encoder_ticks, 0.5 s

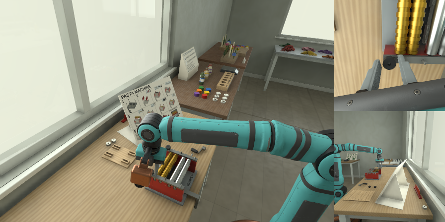R joints -10 -3 102 0 81 -94, 615 100 113, 0 -1 -100, -97 -25 0, 34. Base. Camera 358 576 740, 34 -78 -53, -90 -43 6
1929,2011,3207,2042,2971,978,34,0,0,2048

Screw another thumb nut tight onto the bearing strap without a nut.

1929,2012,3206,2041,2972,302,34,0,0,2048
